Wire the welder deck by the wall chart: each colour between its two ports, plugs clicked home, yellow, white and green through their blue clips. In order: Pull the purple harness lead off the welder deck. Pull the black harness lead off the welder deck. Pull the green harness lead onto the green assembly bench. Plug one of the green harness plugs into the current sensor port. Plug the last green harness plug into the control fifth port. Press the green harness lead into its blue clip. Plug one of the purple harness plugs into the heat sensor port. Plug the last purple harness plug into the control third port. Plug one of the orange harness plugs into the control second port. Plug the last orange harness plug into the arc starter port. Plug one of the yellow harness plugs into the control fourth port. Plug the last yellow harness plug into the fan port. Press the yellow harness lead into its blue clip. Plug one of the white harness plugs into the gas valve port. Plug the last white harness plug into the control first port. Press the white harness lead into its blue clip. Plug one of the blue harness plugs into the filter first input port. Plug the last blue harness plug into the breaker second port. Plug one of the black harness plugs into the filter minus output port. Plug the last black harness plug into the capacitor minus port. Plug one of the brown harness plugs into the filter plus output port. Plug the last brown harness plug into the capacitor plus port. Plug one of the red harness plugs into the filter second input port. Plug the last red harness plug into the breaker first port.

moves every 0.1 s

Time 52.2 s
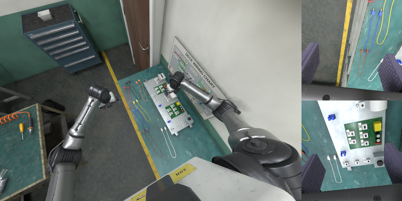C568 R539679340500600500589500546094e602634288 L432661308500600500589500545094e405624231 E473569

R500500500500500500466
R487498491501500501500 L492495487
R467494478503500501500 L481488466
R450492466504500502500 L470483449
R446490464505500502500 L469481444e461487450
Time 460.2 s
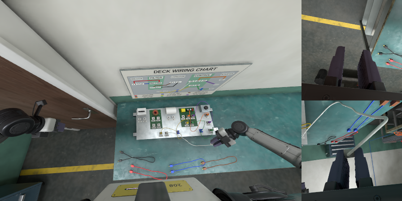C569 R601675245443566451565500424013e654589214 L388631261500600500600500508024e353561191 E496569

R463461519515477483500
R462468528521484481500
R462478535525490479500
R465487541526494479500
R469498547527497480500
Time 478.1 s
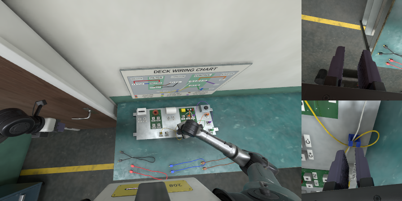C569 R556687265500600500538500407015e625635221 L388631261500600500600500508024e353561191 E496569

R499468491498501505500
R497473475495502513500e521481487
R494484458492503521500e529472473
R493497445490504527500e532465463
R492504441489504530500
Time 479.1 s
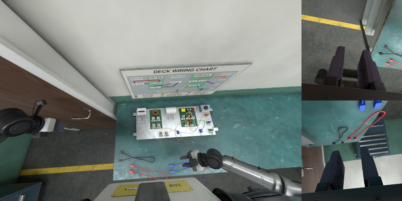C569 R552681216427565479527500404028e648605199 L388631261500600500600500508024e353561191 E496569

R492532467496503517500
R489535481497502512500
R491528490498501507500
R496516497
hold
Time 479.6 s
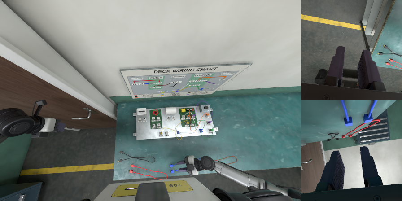C569 R549695208418553479525500403028e641615192 L388631261500600500600500508024e353561191 E496569

hold
hold
R491505498500502500500
R483511496500504500500
R477518494500506500500
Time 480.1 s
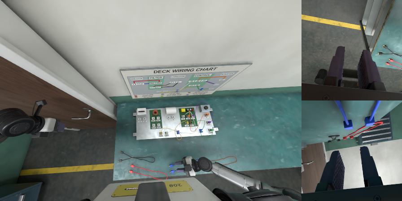C569 R544698207417553482521500402028e639618191 L388631261500600500600500508024e353561191 E496569

R479522495500507500500
R484522497500506500500
R489520498500505500500
R495515499
R499511499
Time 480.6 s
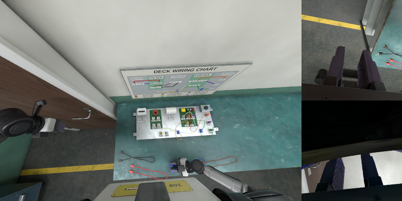C569 R538708206416553489513500401028e630626185 L388631261500600500600500508024e353561191 E496569

R501506500
hold
hold
R500503501500500499472
hold
hold
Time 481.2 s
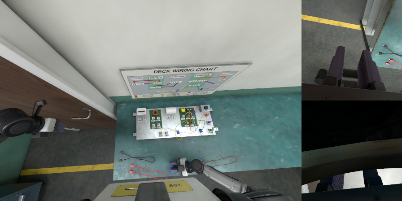C569 R538708206416552489513500401028e629627184 L388631261500600500600500508024e353561191 E496569

hold
hold
hold
hold
hold
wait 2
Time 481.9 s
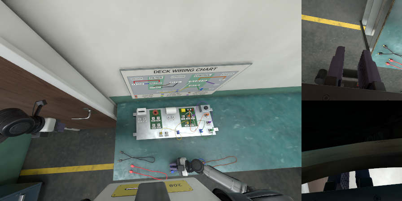C569 R538708206416553489513500401013e630627185 L388631261500600500600500508024e353561191 E496569

R500494499500499498500
R500485500501497496500
R500472503501495494500
R500463506501493492500e517484511
R501457509502492490500
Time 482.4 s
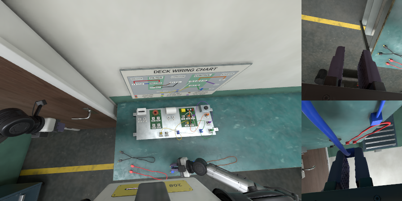C569 R538696207423561483521500402013e636622190 L388631261500600500600500508024e353561190 E496569

R502454511502493489500
R504453515503493489500
R504455519503492488500
R502467529504491487500
R498480542505490485500
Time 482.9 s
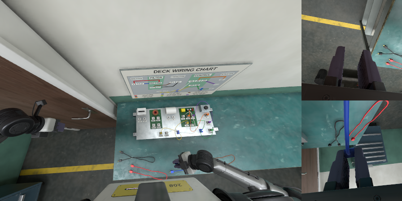C569 R540675218441578478535500406013e639618193 L388631261500600500600500508024e353561191 E496569

R490486555507488484500
R483484563508486483500
R478478560508486483500
R477474555509487483500
R480477547510488483500e452524571
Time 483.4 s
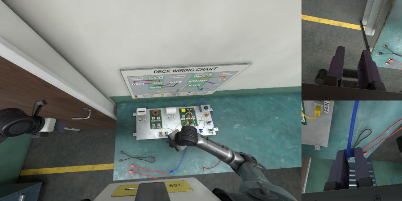C569 R530664247471594482555500417013e618641220 L388631261500600500600500508024e353561191 E496569

R484485542511490483500e463506573
R485501543512492483500e472493572
R483516546512495484500e475486566
R482528546512495484500e472490550
R482534543513494485500e468497534
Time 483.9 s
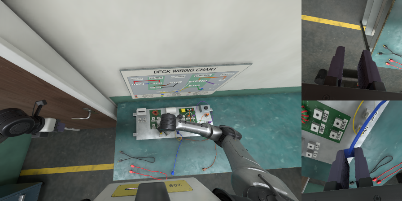C569 R521670270502600501565499424013e601640254 L388631261500600500600500508024e353561191 E496569

R481538535515487485500e467500524
R480537528516480486500e469499521
R482532518515474488500e476497517
R484527509514470491500e484497513
R486523503513468493500e491495511
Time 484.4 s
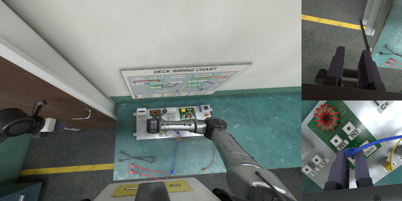C569 R512687281516593532590500457013e587639264 L388631261500600500600500508024e353561191 E496569

R488521503512468495500e497498505
R489518508511469497500
R491516511510472499500
R494511514508478500500
R496507512504484500500
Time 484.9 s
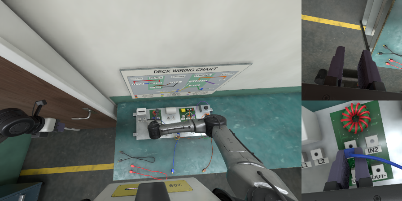C569 R508695286499585552600500503013e587636267 L388631261500600500600500508024e353561191 E496569

R498503507502492500500
hold
hold
hold
hold
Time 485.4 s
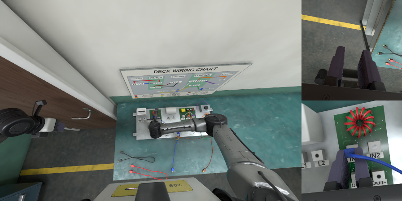C569 R507695287496585553600500507013e588635268 L388631261500600500600500508024e353561191 E496569

hold
R500505500
R501510500
R500511500500499500500
R500508500
R500506500
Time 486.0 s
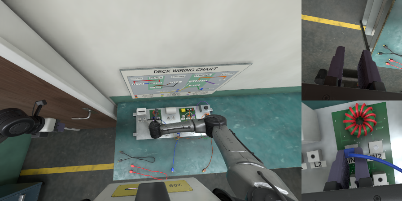C569 R507699287496585553600500508013e587636267 L388631261500600500600500508024e353561191 E496569

R500506500e498499501
R500506500
R500506500499500500500
hold
hold
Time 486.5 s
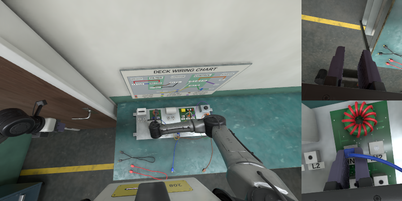C569 R507701287496585553600500508013e587636267 L388631261500600500600500508024e353561191 E496569

hold
R500508500
R500512500
R500512500
hold
R500504500
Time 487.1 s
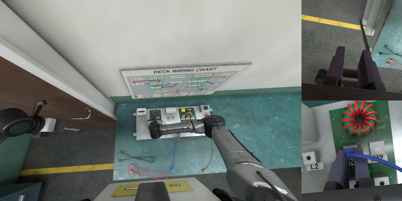C569 R507702287496584554600500508013e586637267 L388631261500600500600500508024e353561191 E496569

R500500500
R500499500
hold
hold
R500499500500500500515
hold
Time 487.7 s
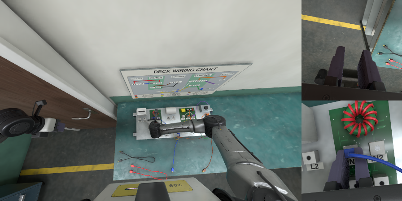C569 R507702287496585553600500508013e587637267 L388631261500600500600500508024e353561191 E496569

hold
hold
hold
hold
R500497498
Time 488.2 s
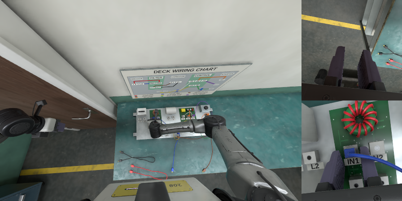C569 R507702287496585553600500508028e587637267 L388631261500600500600500508024e353561191 E496569

R500491494
R501483489
R502476485499500500500e506496503
R503470483498500500500e507494505
R504465481497500500500e507494505
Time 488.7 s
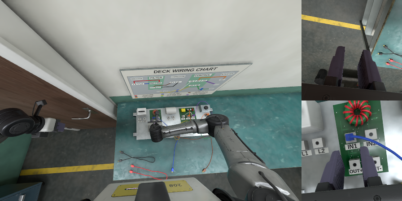C569 R508692281496586551600500508028e589635268 L388631261500600500600500508024e353561191 E496569

R507465475494500500500e509495501
R512470467490500499500e512497498
R517478459486500498500e514499493
R520488453483500498500e516502488
R521496450482501499500e518504484
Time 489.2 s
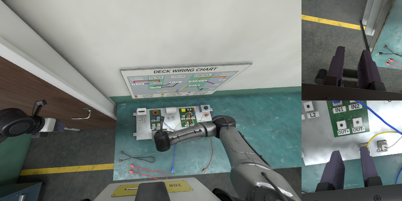C569 R515678263497594534600500508028e596634266 L388631261500600500600500508024e353561191 E496569

R522501449481501499500e519504481
R522505450481500498500e519504480
R521508454481500498500e519503481
R517511463483500499500e516502484
R511513474486500499500e512500488
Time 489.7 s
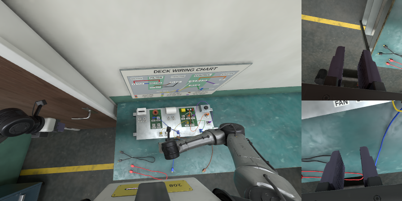C569 R527681239500600501600500508028e606635257 L388631261500600500600500508024e353561191 E496569

R506512486491500499500e507500493
R502507494
hold
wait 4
R500500501
hold
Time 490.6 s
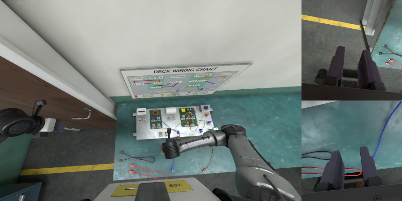C569 R528684236501600495600500508028e607635255 L388631261500600500600500508024e353561191 E496569

hold
hold
R506500502500506500487
R513500503500512500500
R522500505500519500500
R527500507500525500500
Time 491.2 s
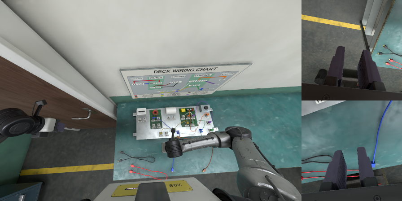C569 R532684238500600495600500492016e613634251 L388631261500600500600500508024e353561191 E496569

R531501508501529500500
R533502509501531500500e534481479
R534503509501531500500e533478480
R535503510501531499500e530477480
R534504510501531499500e528478480
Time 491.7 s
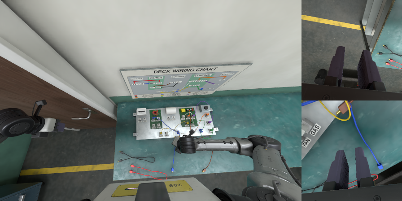C569 R549685243498600497581500442015e630624240 L388631261500600500600500508024e353561191 E496569

R534506510501532499500e525478481
R534507510501532499500
R534508510501532499500
R534511510500531499500
R532513510500531499500
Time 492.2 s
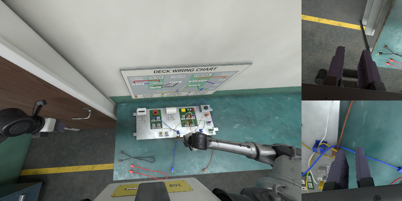C569 R567689248499600499536499407015e642613231 L388631261500600500600500508024e353561191 E496569

R528517509500530499500
R523520507501527499500
R515519505501522499500
R508516503500516500500e499503499
R502510501500508500500
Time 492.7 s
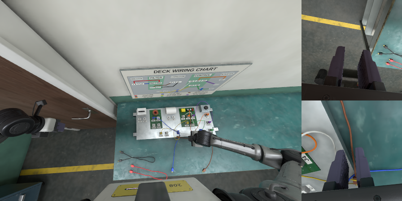C569 R577698251500600499493499400015e644611227 L388631261500600500600500508024e353561191 E496569

hold
hold
R500499500500500500500
R500501500
R502507499500498500500
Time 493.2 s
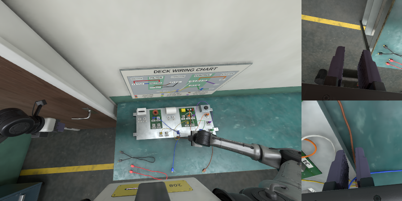C569 R577699252500600500491500400015e643611228 L388631261500600500600500508024e353561191 E496569

R504514498500496500500
R506519497500495500500
R506521497500495500500
R505520498500495500500
R502516499500496500500
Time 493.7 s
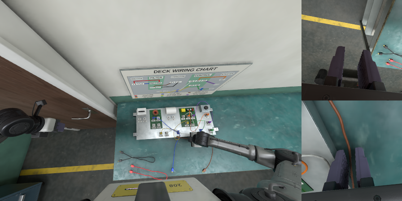C569 R580709251500600500499500400015e642614227 L388631261500600500600500508024e353561191 E496569

R501513500
R500510500500499500500
R500506500
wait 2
R500500500500500500485
hold
